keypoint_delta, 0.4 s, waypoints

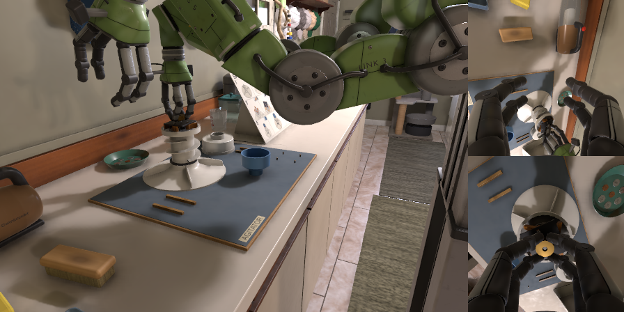R -162 197 851, 0 100 0, -63 0 78, 3, tips 19 -10 146, 18 8 146, -18 10 145, -18 -11 146. L -218 67 532, -42 88 22, -78 -47 41, 62, tips 19 39 146, 18 -39 146, -18 -39 146, -18 39 147. Base. Camera 1299, -1 36 93, 100 3 0

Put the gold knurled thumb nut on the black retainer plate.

R500500500507501493495501507t500495500i500504500m500504500r500494500 L500500501500500499500500499t500500500i500499500r500500500 B500500500
